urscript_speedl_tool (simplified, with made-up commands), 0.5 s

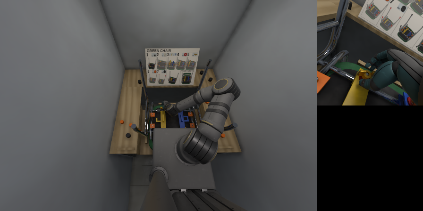R 34 792 401, -29 96 2, 9 1 100, 31, tips 13 18 104, 20 61 105, 5 63 105. Base. Head 0 62. Camera 914, 0 88 47, 100 0 0

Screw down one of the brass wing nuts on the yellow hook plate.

speedl(in_tool([0.016, 0.006, -0.050, 0.00, 0.00, 0.00]), a=5)
rq_move(153)
set_thumb([0.000, 0.000, 0.000])
set_index([0.000, 0.000, 0.000])
set_middle([0.000, -0.004, 0.001])
set_base([0.000, 0.000, 0.000])
set_head([0.00, 0.00])
